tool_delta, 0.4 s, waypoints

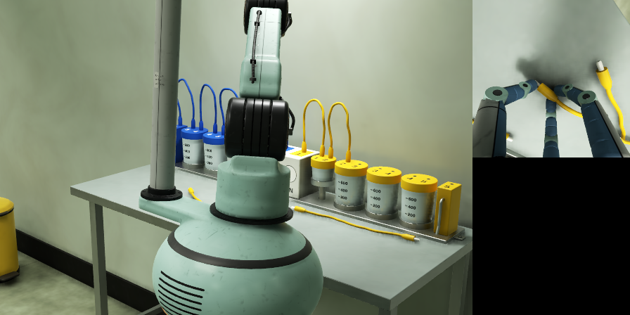R 72 659 1707, 4 100 -2, -86 5 50, 25, tips 0 -34 146, 12 7 147, -13 7 147. Base. Camera 676, 0 27 96, 100 0 0

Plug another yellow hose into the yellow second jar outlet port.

R500500501500500500496t500501501i497498499m502499500 B500500500
